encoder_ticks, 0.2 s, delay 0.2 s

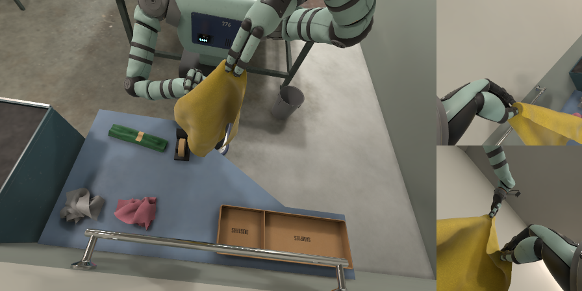R joints 48 21 -49 118 -60 -77 98, 485 -28 481, 97 -3 22, -22 -1 97, 0, tips 13 35 105, 18 43 106, 4 42 106. L joints 119 51 -55 77 110 -93 73, 551 55 649, 25 -27 -93, -92 24 -31, 0, tips 14 -35 103, 18 -47 105, 3 -47 104. Torso joints 269. Base. Camera 810 32 875, -44 5 -90, -11 99 11
2598,2282,1494,3388,1362,1167,3158,0,13,35,105,18,43,106,4,42,106,3400,2632,1421,2919,3305,994,2877,0,14,-35,103,18,-47,105,3,-47,104,269,0,0,2048

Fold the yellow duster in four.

2567,2305,1572,3516,1618,1186,3003,0,14,52,99,16,32,101,4,35,103,3360,2663,1421,2978,3295,1018,2902,0,15,-44,100,17,-40,102,3,-44,103,269,0,0,2048
